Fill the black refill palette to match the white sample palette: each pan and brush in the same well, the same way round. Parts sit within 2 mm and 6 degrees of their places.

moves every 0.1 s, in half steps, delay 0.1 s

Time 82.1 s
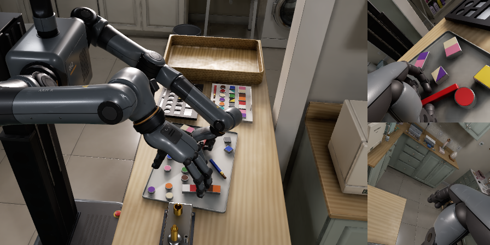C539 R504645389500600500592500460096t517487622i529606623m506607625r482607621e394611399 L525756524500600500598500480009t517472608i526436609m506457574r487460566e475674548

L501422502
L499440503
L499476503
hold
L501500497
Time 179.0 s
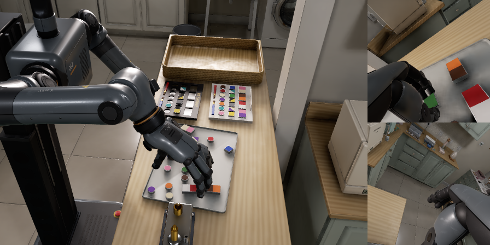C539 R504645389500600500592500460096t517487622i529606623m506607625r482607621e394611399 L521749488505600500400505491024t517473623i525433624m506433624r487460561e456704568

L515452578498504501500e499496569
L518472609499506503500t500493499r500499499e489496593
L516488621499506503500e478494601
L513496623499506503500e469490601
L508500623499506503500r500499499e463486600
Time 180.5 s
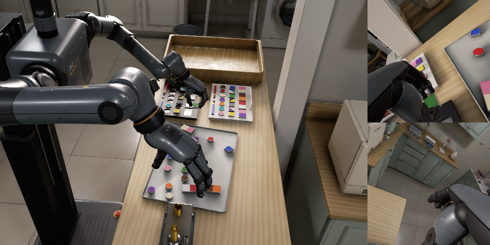C539 R504645389500600500592500460096t517487622i529606623m506607625r482607621e394611399 L518740580499600497400499508024t517474624i525433624m506433624r487458558e424679636

L458500614501506502500
L454504612501506502500
L452510608499506503500
L459524588498506501500
L468536563498504501500
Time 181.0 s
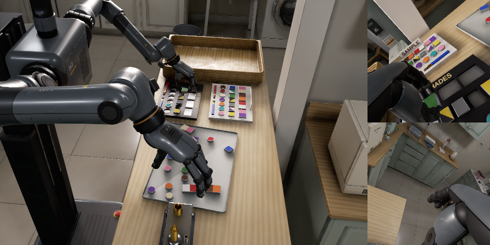C539 R504645389500600500592500460096t517487622i529606623m506607625r482607621e394611399 L506742611497600497401498514024t517474624i525433624m506433624r487458558e410651644

L483538535
L495532512
L498518501
L499506498
hold
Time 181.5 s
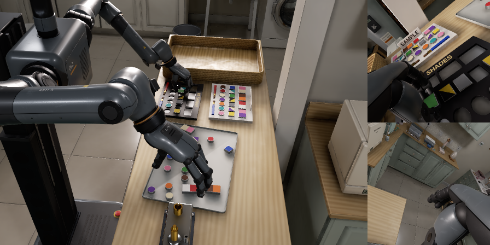C539 R504645389500600500592500460096t517487622i529606623m506607625r482607621e394611399 L503749617497600496401498516024t517474624i525433624m506433624r487458558e408651644

hold
hold
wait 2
L502500499501500502500
L504502500503502501500
L507504501
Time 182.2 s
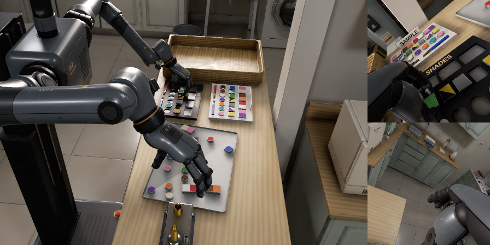C539 R504645389500600500592500460096t517487622i529606623m506607625r482607621e394611399 L503749617496600497401497516024t517474624i525433624m506433624r487458558e409652644

L504508503
L504506503
L503502501t501494499i500502500m500502500
L502502499504500500500t500498500i500501500m500501500
L501502497506500499500t500501500i500499500m500499500
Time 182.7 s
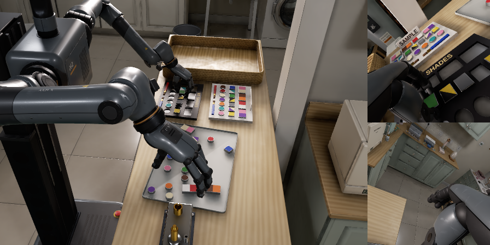C539 R504645389500600500592500460096t517487622i529606623m506607625r482607621e394611399 L504751618496600498401497516024t517473624i525432625m506432625r487458558e409654644

L499502498504500500500t500501500i500499500
Lt500502500i500498500m500498500
Lt500502500i500497500m500497500
Lt500503500i500496500m500496500
Li500496500
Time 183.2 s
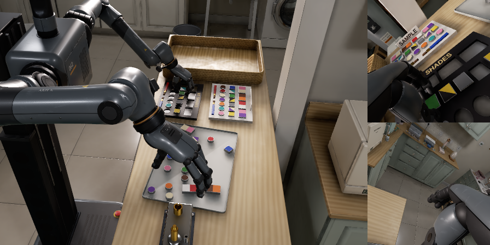C539 R504645389500600500592500460096t517487622i529606623m506607625r482607621e394611399 L504751617497600500401497516029t517476624i526431624m506430625r487458558e409655644

Li500496500m500497500
hold
L500498500
L500488500
L502478499t500501500i500501500m500501500r500501502
L502484499i500502500r500501505
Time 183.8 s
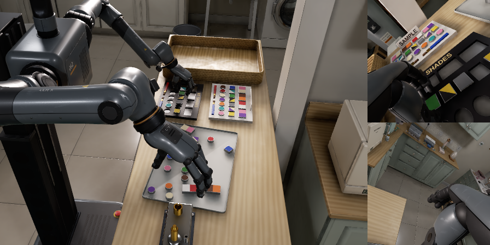C539 R504645389500600500592500460096t517487622i529606623m506607625r482607621e394611399 L504750618497600501401497516035t517478624i526427624m506427624r487458558e409654644

L500494500r500501505
Lt500500499r500501506
hold
L501496497t500501499i500498500m500499500r500500503
L504476491t500501500
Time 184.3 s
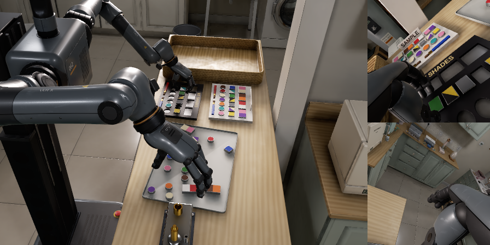C539 R504645389500600500592500460096t517487622i529606623m506607625r482607621e394611399 L504748618497600500401496516034t517479623i526429624m506428624r487460565e409652644

L513458477
L529462441499500498500
L545474403500500496500
L548486385
L545496377501500497500
